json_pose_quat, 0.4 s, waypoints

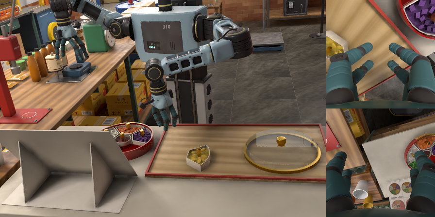R 351 -319 331, 0 0 -100, 0 100 0, 112, tips 19 -66 131, 19 66 131, -19 66 131, -19 -66 131. L 440 161 112, -9 5 -99, -53 -85 0, 27, tips 18 22 131, 19 -21 131, -19 -21 131, -19 22 131. Base. Camera 1523 803 751, -78 -47 -42, -46 88 -12
{"right": {"position": [0.351, -0.319, 0.331], "rotation": [0.001, 0.000, -1.000, -0.001], "gripper": 0.112, "thumb": [0.019, -0.066, 0.131], "index": [0.019, 0.066, 0.131], "middle": [-0.019, 0.066, 0.131], "ring": [-0.019, -0.066, 0.131]}, "left": {"position": [0.440, 0.161, 0.112], "rotation": [0.012, -0.961, 0.273, 0.049], "gripper": 0.027, "thumb": [0.018, 0.022, 0.131], "index": [0.019, -0.021, 0.131], "middle": [-0.019, -0.021, 0.131], "ring": [-0.019, 0.022, 0.131]}, "base": [0.000, 0.000, 0.000]}

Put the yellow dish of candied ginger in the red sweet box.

{"right": {"rotation": [0.000, 0.000, -1.000, 0.000]}, "left": {"position": [0.470, 0.298, 0.097], "rotation": [-0.004, -0.998, -0.016, 0.059], "middle": [-0.019, -0.022, 0.131]}}
